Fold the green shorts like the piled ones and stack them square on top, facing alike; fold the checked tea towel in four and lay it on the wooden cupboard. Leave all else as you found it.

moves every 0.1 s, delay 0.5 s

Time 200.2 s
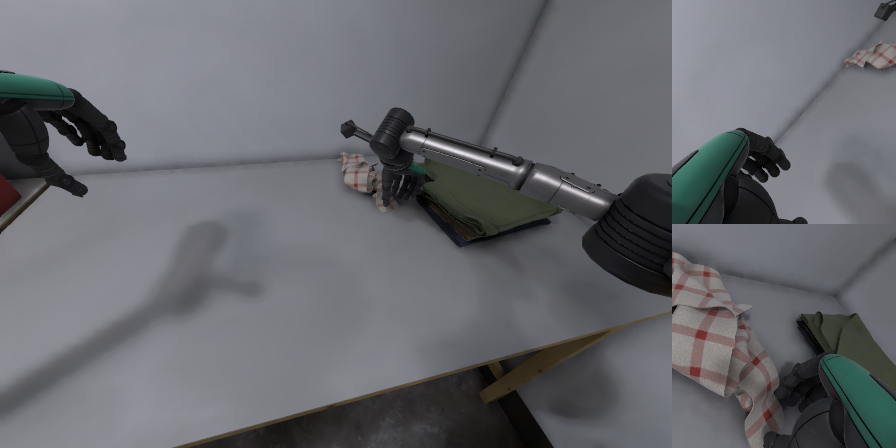C542 R539588376501600501560499580041t515519624i522575626m504575625r487573622l472577609e584538294 L425546323502598517490518402052t515487625i521420626m504420626r488419622l472417609e377544232 E490524

R501494500501488500500
R501495500501491500500
R500497500
hold
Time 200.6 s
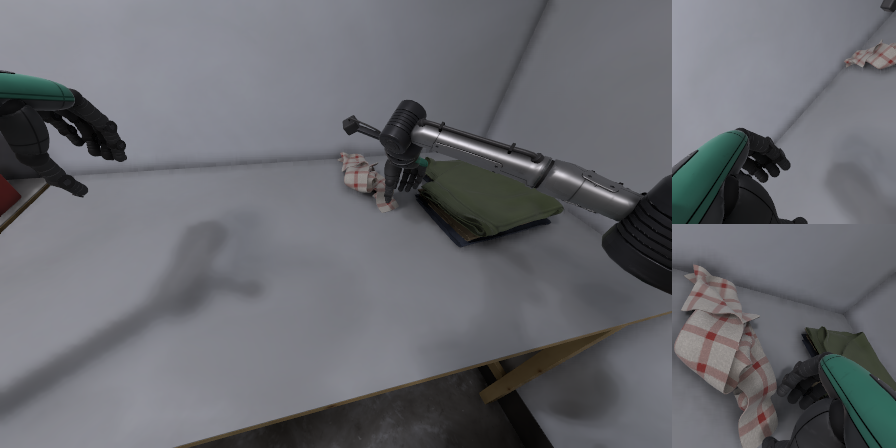C542 R538584376502600502545497589044t515517624i521576625m504577625r487577621l472579609e588537292 L425546323502598517490518402052t515487625i521420626m504420626r488419622l472417609e377544232 E490524

R500499500500500500500
hold
R500500500
R499502502500499500500
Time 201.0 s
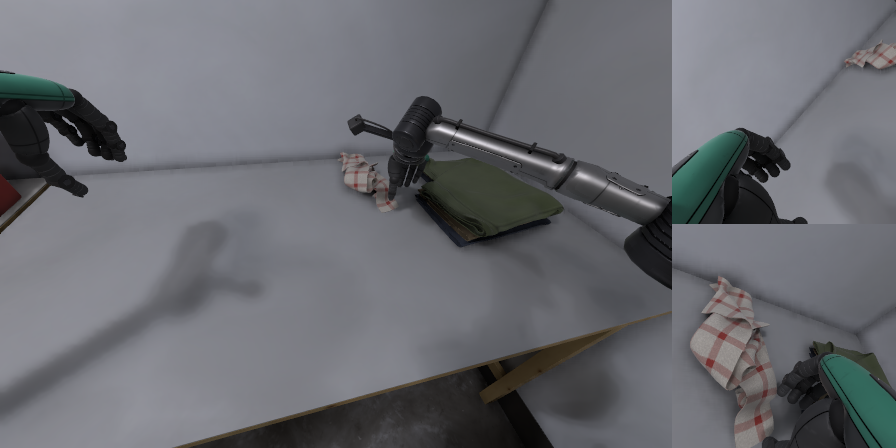C542 R539582376501600504533496594044t515517624i521576625m504577625r487577621l472579609e591537290 L425546323502598517490518402052t515487625i521420626m504420626r488419622l472417609e377544232 E490524

R497503504
R495505505499498500500
R495507504499497500500
R497510502e498500501
R499511500
R500511500
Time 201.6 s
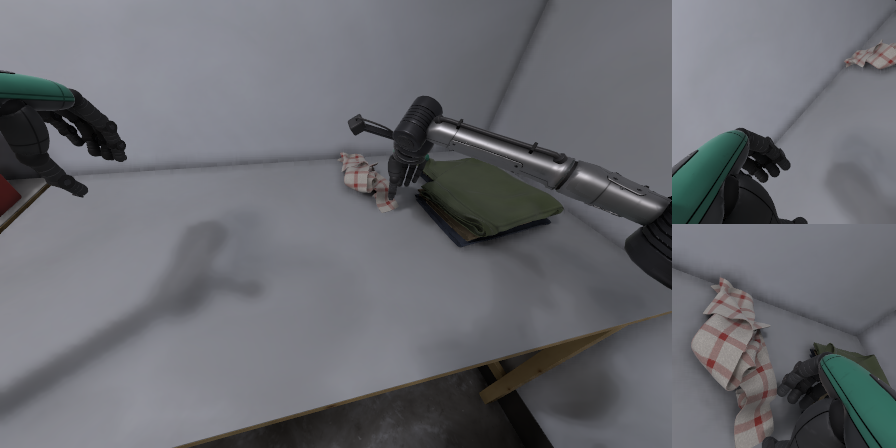C542 R538582376501600504532496595044t515517624i521576625m504577625r487577621l472579609e591537290 L425546323502598517490518402052t515487625i521420626m504420626r488419622l472417609e377544232 E490524

R501512500
R501510500
R500507500
R500505499
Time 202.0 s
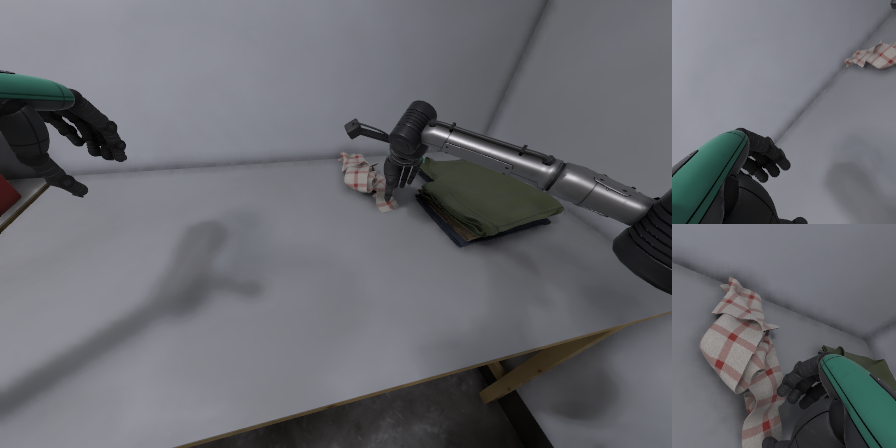C542 R537586378501600503529497596044t515517624i521576625m504577625r487577621l472579609e589538291 L425546323502598517490518402052t515487625i521420626m504420626r488419622l472417609e377544232 E490524

hold
hold
Ri500500501
R500499500
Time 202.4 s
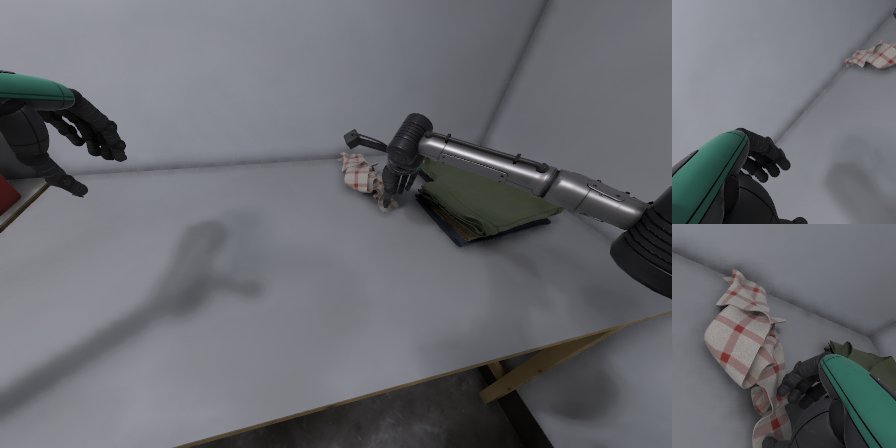C542 R537590378501600503529497596044t515517624i521576625m504577625r487577621l472579609e589539291 L425546323502598517490518402052t515487625i521420626m504420626r488419622l472417609e377544232 E490524

hold
R500501500
R500503500
R500504500i499501500
